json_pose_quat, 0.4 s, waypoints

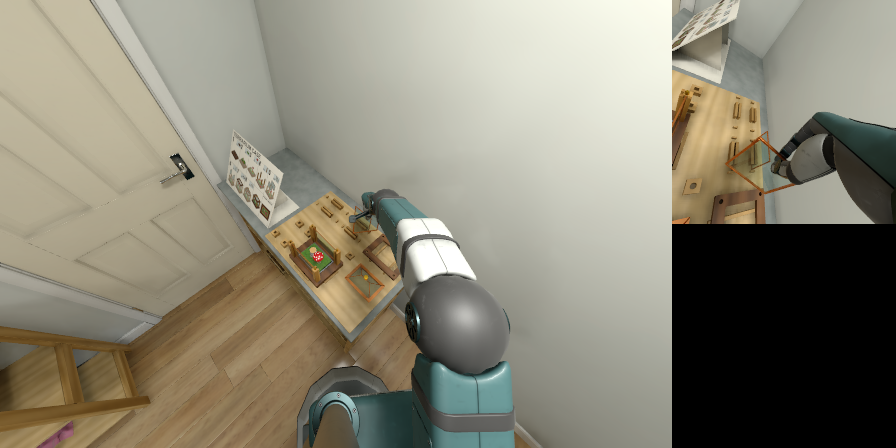R 98 706 1106, 6 0 -100, -1 100 0, 0, tips 15 41 124, 16 54 125, 7 45 63. Base. Head 85 56. Camera -56 244 1755, 5 56 -83, 100 -9 0
{"arm": {"position": [0.098, 0.706, 1.106], "rotation": [0.031, -0.003, 1.000, 0.001], "gripper": 0.000, "thumb": [0.015, 0.041, 0.124], "index": [0.016, 0.054, 0.125], "middle": [0.007, 0.045, 0.063]}, "base": [0.000, 0.000, 0.000], "head": [1.484, 0.977]}

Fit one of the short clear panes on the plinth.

{"arm": {"position": [0.099, 0.706, 1.106], "rotation": [0.030, -0.003, 1.000, 0.001], "thumb": [0.017, 0.051, 0.120], "index": [0.018, 0.044, 0.121]}, "base": [0.081, 0.009, 0.229]}
